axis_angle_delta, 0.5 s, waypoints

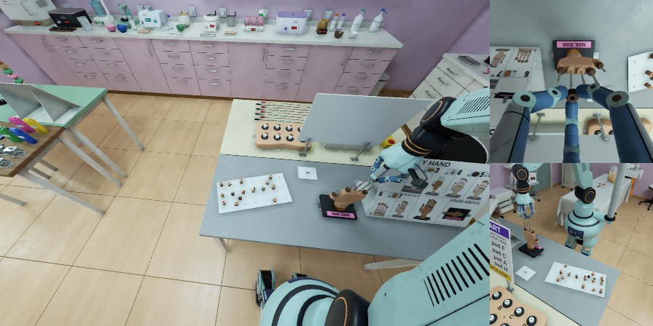R 375 -211 281, 0 1 -100, 51 86 0, 13, tips 0 -14 146, 14 7 146, -12 7 146. Base. Camera 46 216 763, 59 5 -81, 9 -100 0

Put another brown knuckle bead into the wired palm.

position: 0.0 0.0 -0.5; rotation: -0.92 0.18 -0.35 0.4; gripper: 0.0; thumb: 0.0 0.7 -0.4; index: -1.1 -0.5 -0.6; middle: 1.0 -0.6 -0.6
base: 0.0 0.0 0.0
